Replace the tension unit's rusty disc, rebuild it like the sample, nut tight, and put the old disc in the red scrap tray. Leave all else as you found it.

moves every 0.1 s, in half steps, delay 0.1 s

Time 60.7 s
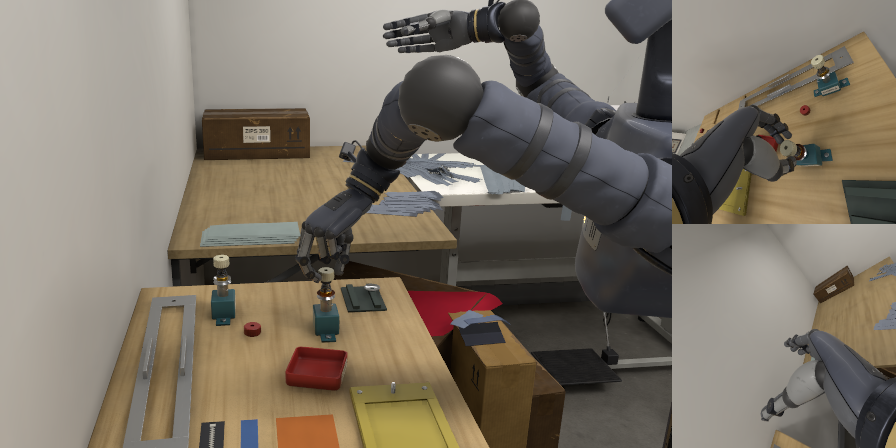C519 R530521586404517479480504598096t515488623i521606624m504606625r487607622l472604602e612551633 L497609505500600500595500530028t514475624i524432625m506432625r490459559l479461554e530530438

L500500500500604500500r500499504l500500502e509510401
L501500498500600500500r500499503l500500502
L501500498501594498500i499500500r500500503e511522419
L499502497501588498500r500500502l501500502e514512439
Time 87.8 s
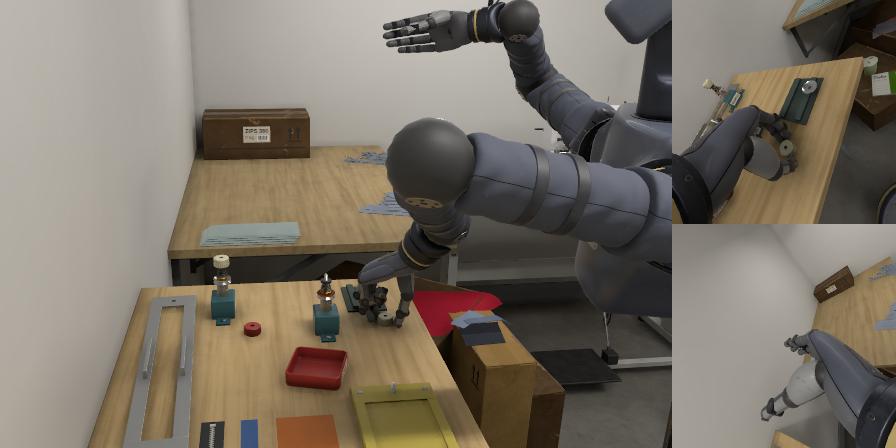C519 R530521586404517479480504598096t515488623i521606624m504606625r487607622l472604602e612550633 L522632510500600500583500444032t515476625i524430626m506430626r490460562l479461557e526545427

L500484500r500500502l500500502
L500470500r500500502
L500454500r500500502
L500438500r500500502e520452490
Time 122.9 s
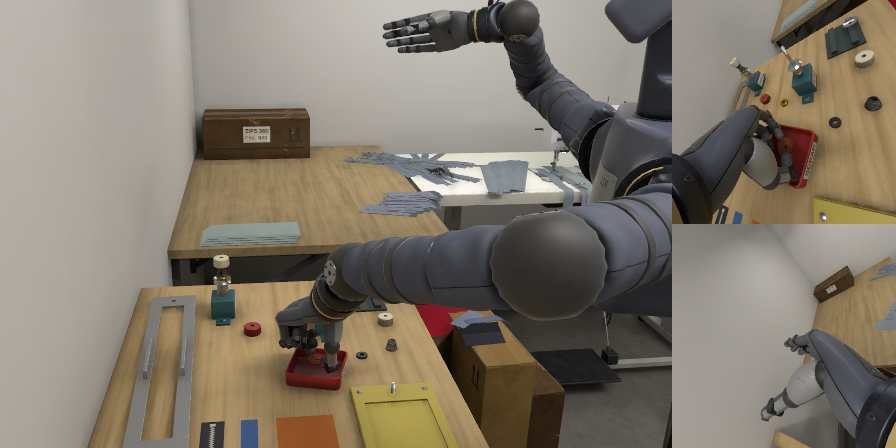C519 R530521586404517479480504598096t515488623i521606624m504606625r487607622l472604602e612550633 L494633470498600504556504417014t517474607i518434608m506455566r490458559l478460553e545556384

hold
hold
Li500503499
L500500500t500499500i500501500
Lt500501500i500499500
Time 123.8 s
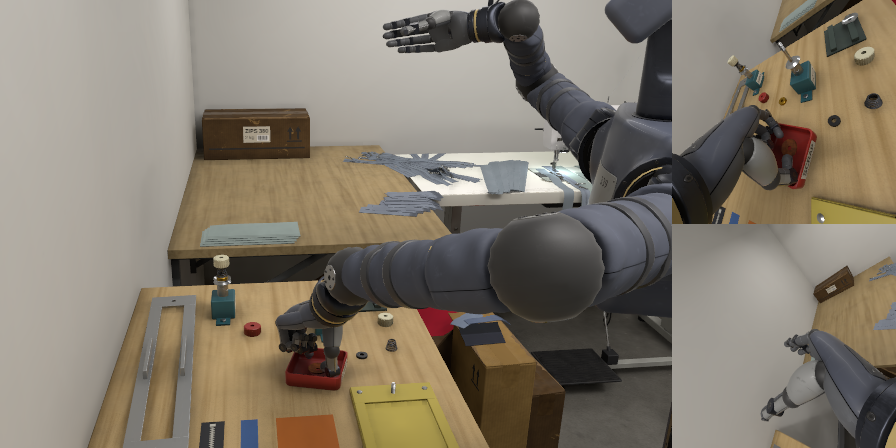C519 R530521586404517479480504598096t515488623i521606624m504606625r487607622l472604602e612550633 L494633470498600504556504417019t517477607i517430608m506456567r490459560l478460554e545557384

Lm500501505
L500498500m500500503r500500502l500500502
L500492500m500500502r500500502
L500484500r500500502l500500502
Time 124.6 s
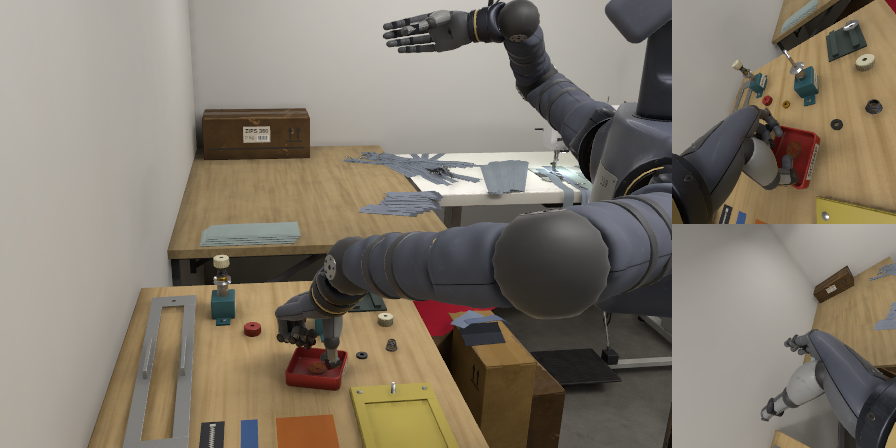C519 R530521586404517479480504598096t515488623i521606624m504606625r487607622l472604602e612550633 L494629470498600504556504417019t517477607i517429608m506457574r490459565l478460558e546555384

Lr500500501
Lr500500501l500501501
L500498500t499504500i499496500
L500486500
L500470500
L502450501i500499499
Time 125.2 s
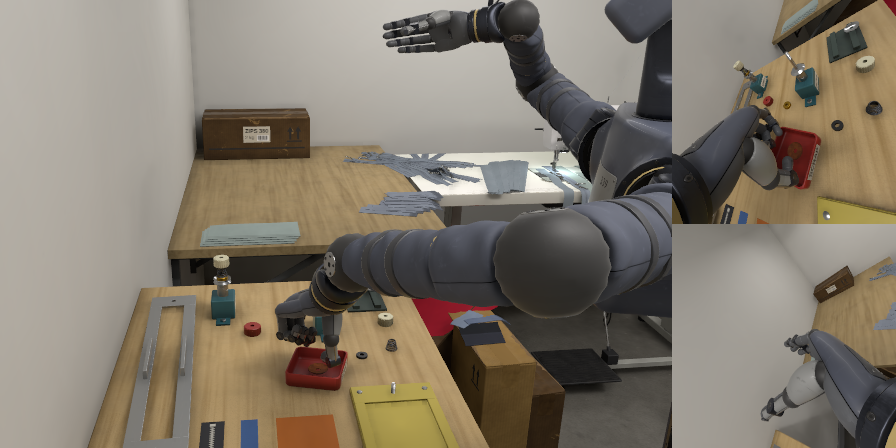C519 R529521586404517479480504598096t515488623i521606624m504606625r487607622l472604602e612550633 L494627470498600504556504418024t517480607i517426608m506457574r490460566l478461559e547554383

L503432503e513474494
L506420515e508466501
L512420534500502500500e498464512
L521448562e478466533
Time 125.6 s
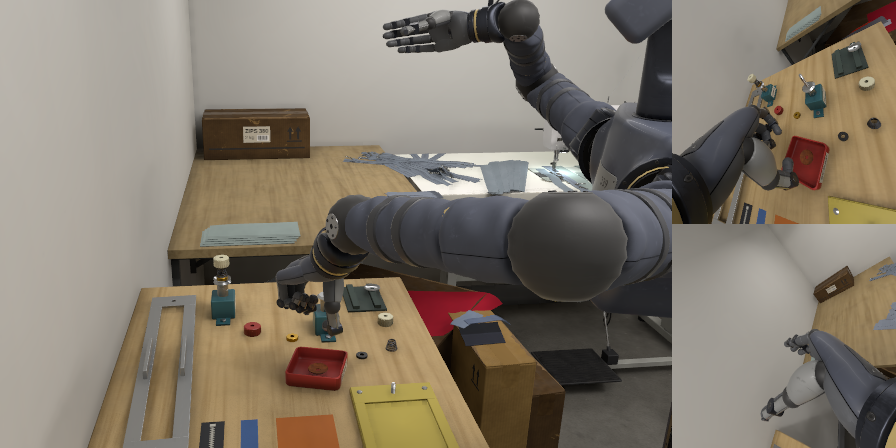C519 R530521586404517479480504598096t515488623i521606624m504606625r487607622l472604602e612550633 L495612473497600504556505417025t516481607i517425607m506457574r490460566l478461559e548548384

L528480584e463466551
L531494595500502500500e458468562
L533498596e456476567
L533500596500502500500e458476574
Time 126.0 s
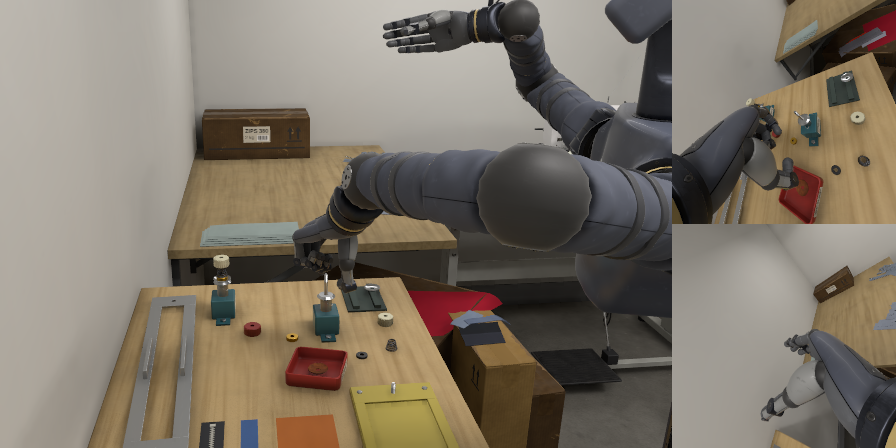C519 R529521586404517479480504598096t515488623i521606624m504606625r487607622l472604602e612550633 L501607491497600504555504417025t516481607i517425607m506457574r490460566l478461559e539541397

L533502594e460478579
L531500595500502500500e464480585
L533500596e468486586
L533500596502502501500e473490586
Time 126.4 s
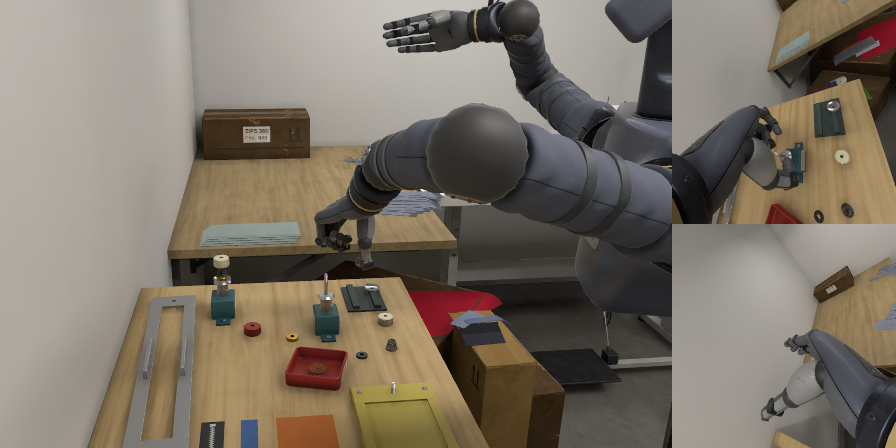C519 R530521586404517480480504598096t515488623i521606624m504606625r487607622l472604602e612550633 L508607512498600503554504416025t516481607i517425607m506457574r490460566l478461559e531537416

L531500593e478494590
L530508591e481500591
L530522584500502500500e485508588
L520554558
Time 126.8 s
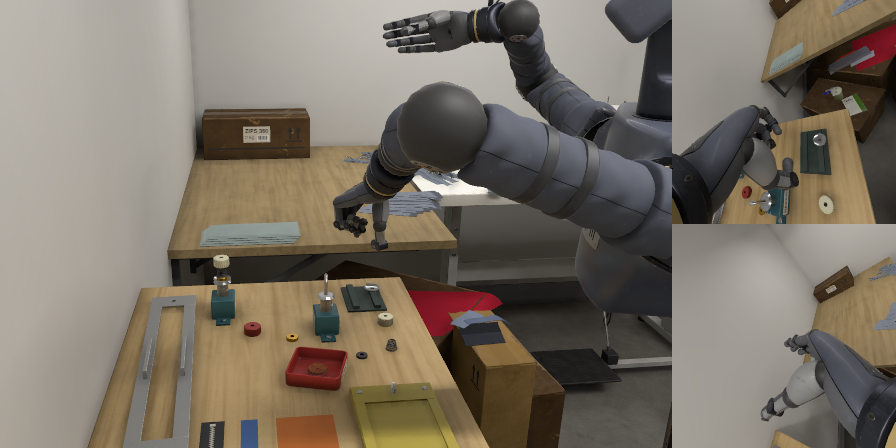C519 R530521586404517480480504598096t515488623i521606624m504606625r487607622l472604602e612550633 L516608533498600503553504415025t516481607i517425607m506457574r490460566l478461559e527536436

L509582529
L502586507502502501500
L499576497
L501558498e491538508
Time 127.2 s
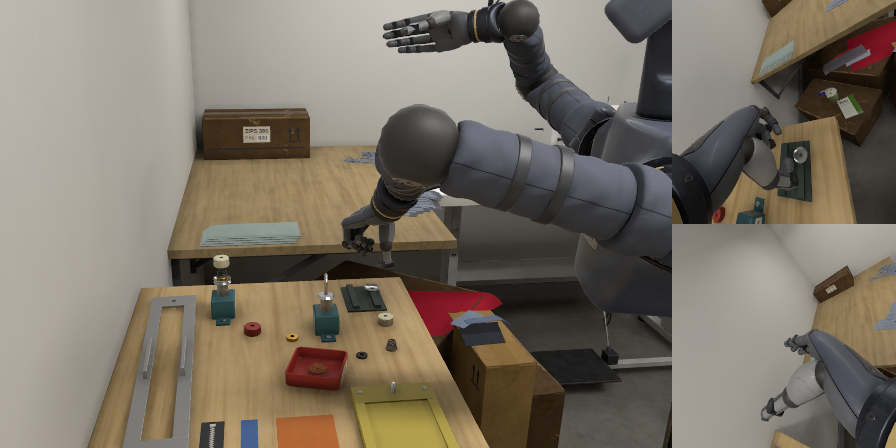C519 R529521586404517479480504598096t515488623i521606624m504606625r487607622l472604602e612550633 L518625539498600504552504415025t516481607i517425607m506457574r490460566l478461559e523549442

L502538501
L500518500
hold
hold
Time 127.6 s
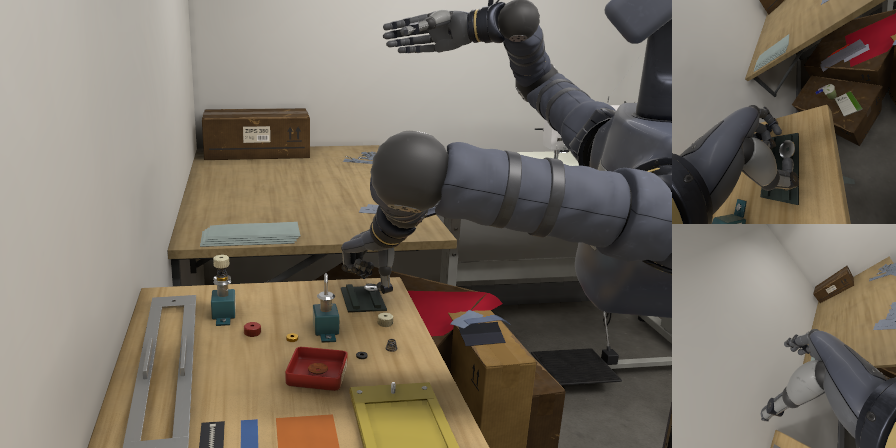C519 R530521586404517479480504598096t515488623i521606624m504606625r487607622l472604602e612550633 L518632539498600504552504414025t516481607i517425607m506457574r490460566l478461559e523552443

hold
hold
hold
L501506498t500496500i500505501
L501512498
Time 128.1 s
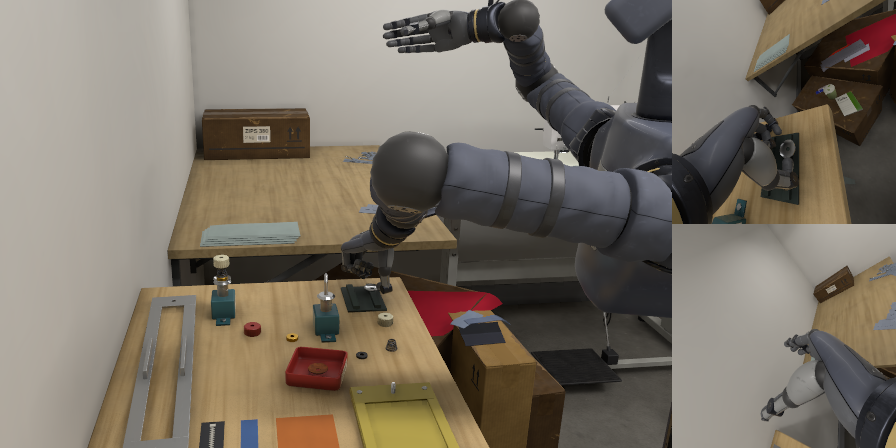C519 R530521586404517479480504598096t515488623i521606624m504606625r487607622l472604602e612550633 L518632539497600504552505415024t516480607i517426607m506457574r490460566l478461559e522552443

L501512498i500505500
Lt501497500i501505500
Li501505500
Lt501497500i501505500
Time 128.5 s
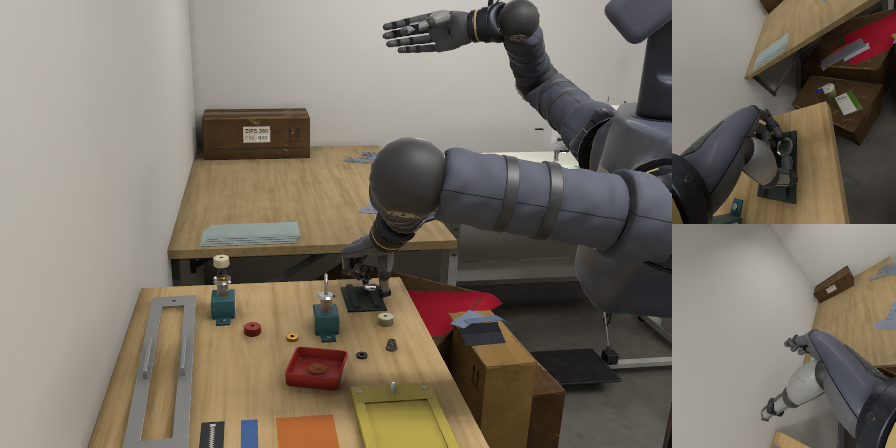C519 R530521586404517479480504598096t515488623i521606624m504606625r487607622l472604602e612550633 L518634539498600504552505415016t517476607i517433608m506457574r490460566l478461559e522554443

Lt500497500i500505500
Lt500501499i500501499
Lt500499498i501503498m500500498r500500498l501500498
Lm500500497r500500497
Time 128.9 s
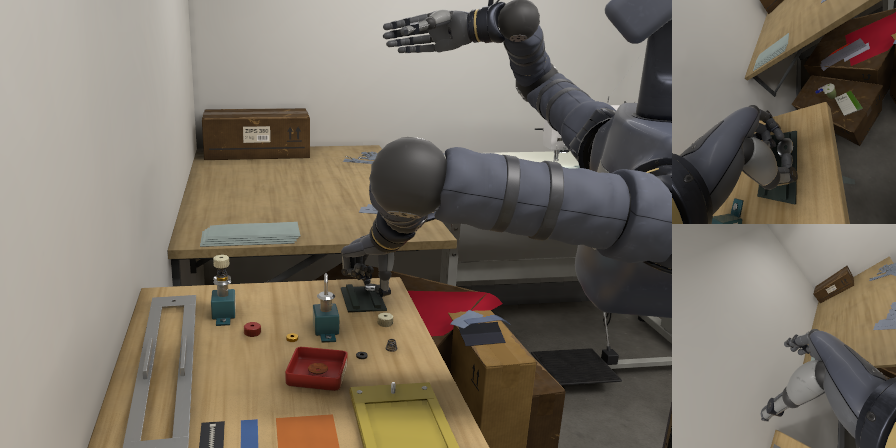C519 R530521586404517479480504598096t515488623i521606624m504606625r487607622l472604602e612550633 L518634539498600504552505415014t517475606i518435608m506457574r490460566l478461559e522553443

Lt500497499i500503499m500500497r500500497l501500497
Lm500500497r500500497
Li500504499m500500497r500500497l500500498
Lm500500497l500499498
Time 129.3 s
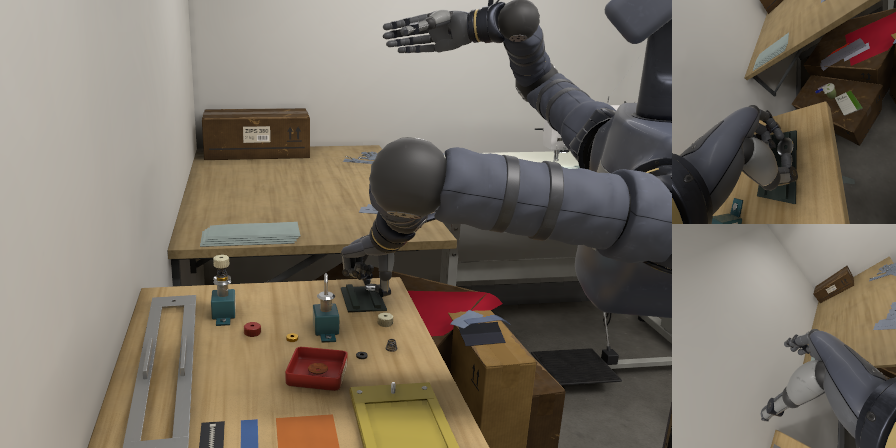C519 R530521586404517479480504598096t515488623i521606624m504606625r487607622l472604602e612550633 L518634539498600504552505415013t517474606i517435608m506457570r490460562l479461556e522553443

L500498500
L500494500m500499498r500499498l500499499
L500484500
L500472500
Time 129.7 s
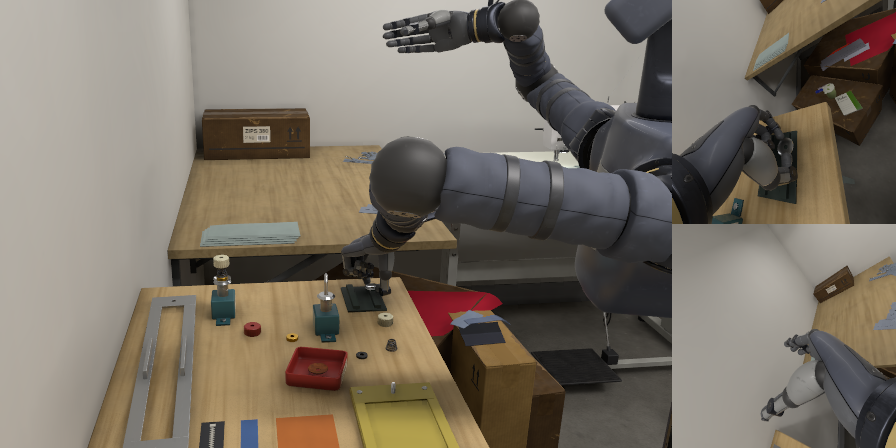C519 R529521586404517479480504598096t515488623i521606624m504606625r487607622l472604602e612550633 L518633539498600504552504415014t518474606i517435608m506456567r490459560l479460554e522552442

L500458500
L501444498e510454495
L501426498e515442493
L498412495e519440483
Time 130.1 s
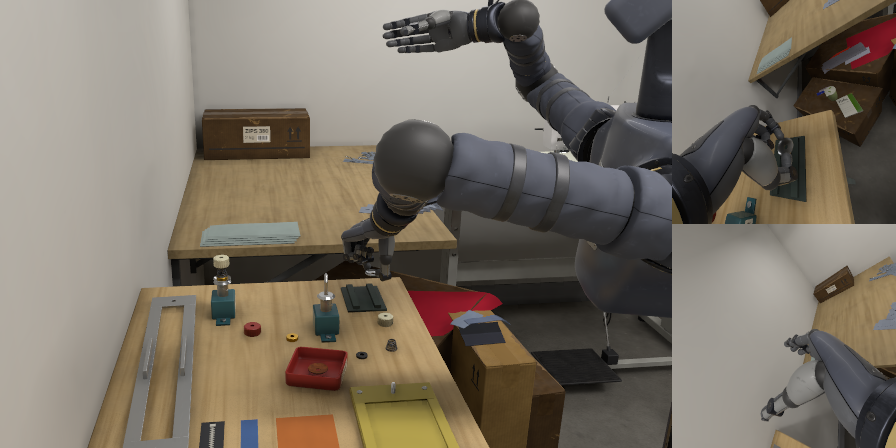C519 R529520586404517479480504598096t515488623i521606624m504606625r487607622l472604602e612550633 L518622539497600504552505415014t518474606i517435608m506456566r490459559l479459554e525543441

L484420473e519450462
L469438449
L457466428
L451488415
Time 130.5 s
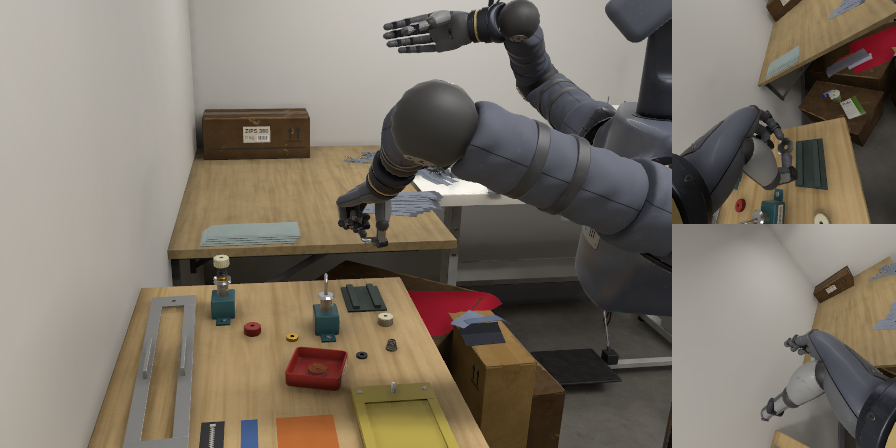C519 R530521586404517479480504598096t515488623i521606624m504606625r487607622l472604602e612550633 L513607531497600504552505415014t518474606i517435608m506456566r490459559l479459554e528536429

L448500412e517510421
L449502415
L453502422
L461506434
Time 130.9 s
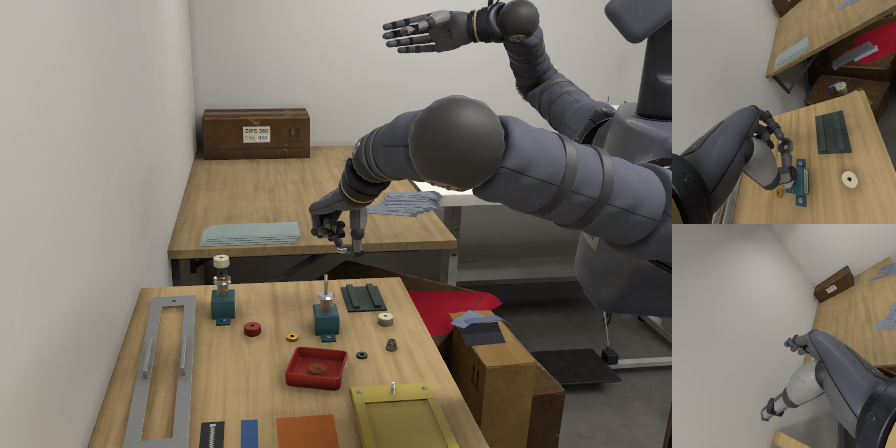C519 R530521586404517479480504598096t515488623i521606624m504606625r487607622l472604602e612550633 L501606512497600504552505415014t518474606i517435608m506456566r490459559l479459554e532539412

L476516460
L489524483
L496518494
hold
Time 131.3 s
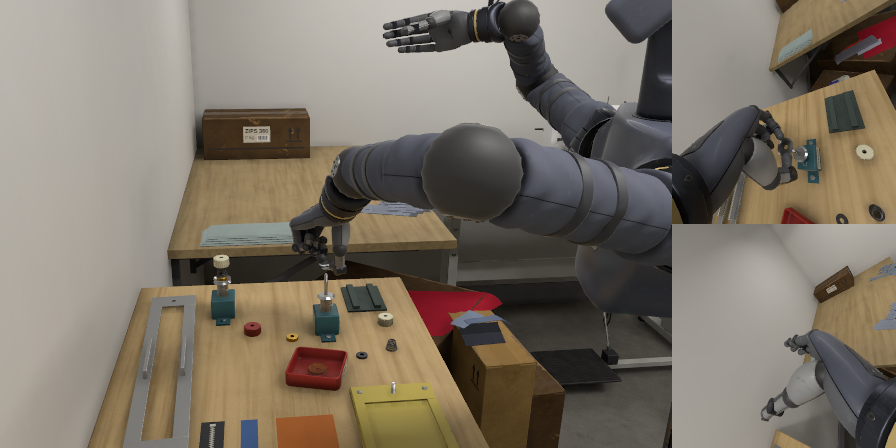C519 R529521586404517479480504598096t515488623i521606624m504606625r487607622l472604602e612550633 L497610504498600504552505414014t518474606i517435608m506456566r490459559l479459554e533543407

hold
hold
L499502502
L499504502
